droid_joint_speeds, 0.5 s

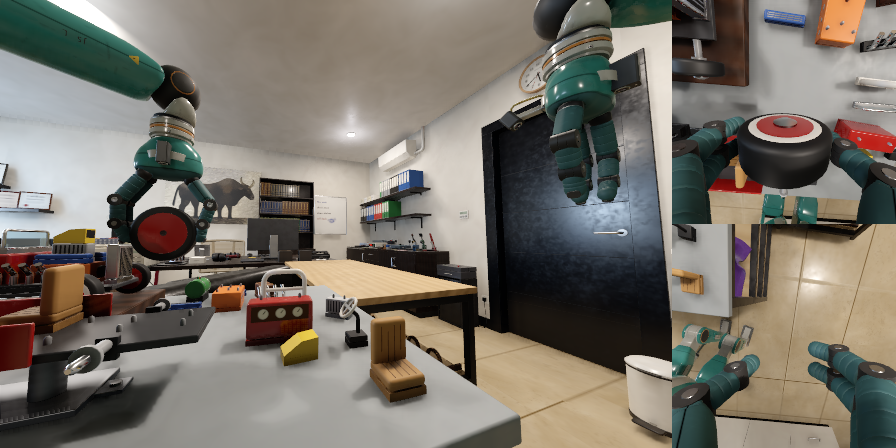R joints 126 105 -67 117 117 -106 115, 393 -349 216, 0 0 -100, 35 -94 0, 48, tips 0 -33 145, 12 32 147, -12 32 147. L joints 138 65 -95 84 -67 91 -31, 570 195 165, -1 1 -100, 21 -98 -1, 75, tips 0 47 145, 12 -46 147, -12 -45 147. Torso joints 355. Base. Camera 178 -14 155, 99 -16 7, -16 -99 0

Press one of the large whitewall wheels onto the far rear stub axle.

[0.00, 0.00, 0.00, 0.00, 0.00, 0.00, 0.00, 0.62, 0.000, 0.000, 0.000, 0.000, 0.000, 0.000, 0.000, 0.000, 0.000, -0.22, -0.06, -0.04, 0.11, -0.14, -0.27, 0.07, 0.52, 0.000, 0.000, 0.000, 0.000, 0.000, 0.000, 0.000, 0.000, 0.000, 0.001, 0.000, 0.000, 0.000]
